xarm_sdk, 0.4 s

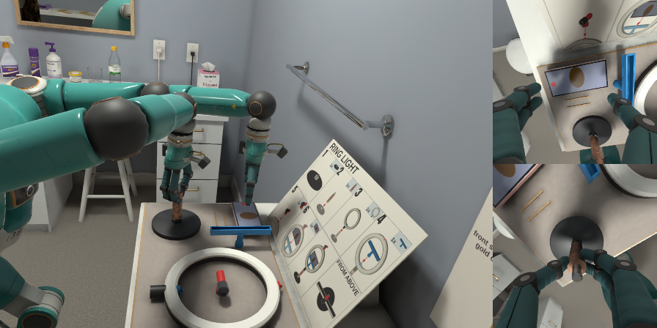R 491 63 867, 1 2 -100, -50 -87 -2, 13, tips 0 -14 144, 12 16 145, -12 16 146. L 681 92 878, 0 -1 -100, -19 -98 1, 100, tips 0 59 146, 12 -58 147, -12 -58 147. Base. Camera 503 -753 1372, 17 88 -44, 98 -12 12
right.set_servo_cartesian([490.6, 63.1, 867.1, -178.9, 0.0, -29.9])
right.set_gripper_position(88)
right.move_thumb(0.0, -14.4, 143.9)
right.move_index(11.5, 15.9, 145.1)
right.move_middle(-11.5, 15.8, 145.6)
left.set_servo_cartesian([680.6, 91.7, 877.9, 179.5, -0.2, -11.0])
left.set_gripper_position(672)
left.move_thumb(0.0, 58.9, 145.6)
left.move_index(11.5, -58.0, 146.7)
left.move_middle(-11.5, -57.9, 146.5)
base.move(0.0, 0.0, 0.0)

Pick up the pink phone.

right.set_servo_cartesian([489.3, 60.2, 867.6, -179.8, 0.8, -81.4])
right.set_gripper_position(0)
right.move_thumb(0.0, 19.9, 121.8)
right.move_index(11.5, -10.3, 132.3)
right.move_middle(-11.5, -11.2, 131.6)
left.set_servo_cartesian([680.3, 91.3, 878.4, 179.6, -0.3, -11.0])
left.set_gripper_position(676)
left.move_thumb(0.0, 59.6, 145.3)
left.move_index(11.5, -57.5, 146.4)
left.move_middle(-11.5, -58.2, 146.5)
base.move(-0.1, -0.1, 0.0)
